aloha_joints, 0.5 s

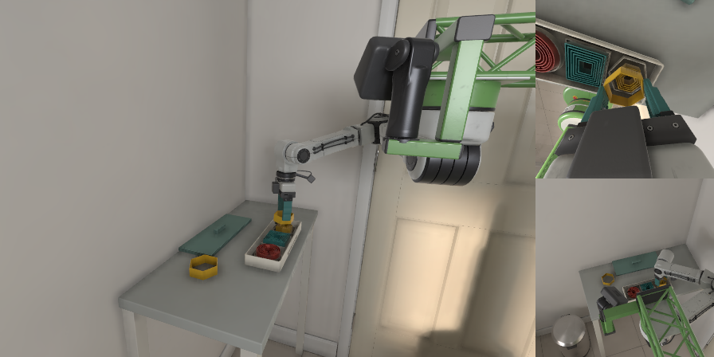R joints 82 97 -102 127 88 -76 16, 718 -209 83, 0 1 -100, 47 -88 0, 63. Torso joints 351. Camera 509 640 434, 30 -92 -25, -95 -32 4
[1.429, 1.688, -1.784, 2.214, 1.541, -1.326, 0.286, 0.67, 0.351]

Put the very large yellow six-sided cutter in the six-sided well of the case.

[1.435, 1.671, -1.813, 2.196, 1.509, -1.319, 0.241, 0.64, 0.351]
